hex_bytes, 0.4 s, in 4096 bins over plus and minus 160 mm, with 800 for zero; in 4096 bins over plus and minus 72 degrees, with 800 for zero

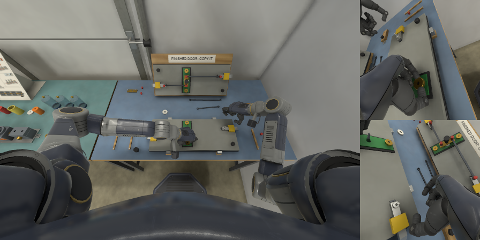R 277 583 341, 0 100 0, -70 0 71, 27, tips 16 18 107, 16 76 107, 7 44 74, -10 40 66, -21 39 59. L 40 649 224, 0 100 0, -96 0 -28, 8, tips 18 -31 106, 18 -64 108, 6 -44 67, -10 -40 59, -21 -40 54. Base. Head 0 60. Camera 692, 0 87 50, 100 0 0

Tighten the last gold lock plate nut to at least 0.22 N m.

7FD7FD801800800800B778008008008008008008008008008008008008008008007F37F67FB7FB800A39FFF8008008008008008008007F97D98017FA7F07F87EC7E6800800800800800
